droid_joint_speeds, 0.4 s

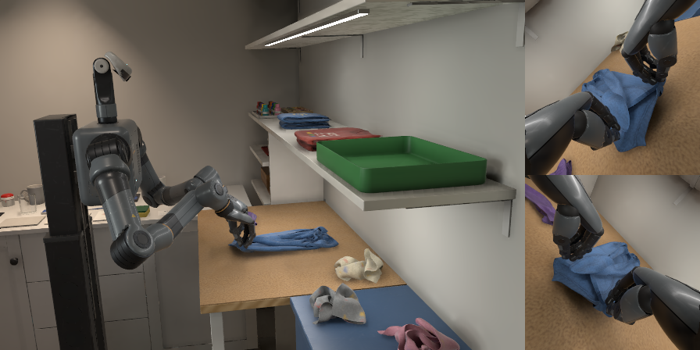R joints 11 45 -45 131 14 -74 46, 459 -98 885, -1 1 -100, 95 31 0, 0, tips 16 46 122, 24 57 125, 6 58 125, -13 51 121. L joints 12 28 -49 125 2 -84 45, 459 40 883, -1 2 -100, -97 25 1, 0, tips 18 -44 123, 24 -56 125, 6 -50 124, -13 -52 121. Torso joints 683. Base. Camera 320 -1634 1463, 14 97 -22, 99 -15 -4

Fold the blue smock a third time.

[0.00, 0.00, 0.00, 0.00, 0.00, 0.00, 0.00, 1.00, 0.000, 0.000, 0.000, 0.000, 0.000, 0.000, 0.000, 0.000, 0.000, 0.000, 0.000, 0.000, 0.00, 0.05, 0.03, 0.02, 0.09, 0.06, -0.09, 0.82, -0.001, 0.053, 0.005, 0.005, -0.046, 0.004, 0.000, -0.045, 0.005, -0.005, -0.044, 0.002, 0.000, 0.000, 0.000, 0.000]
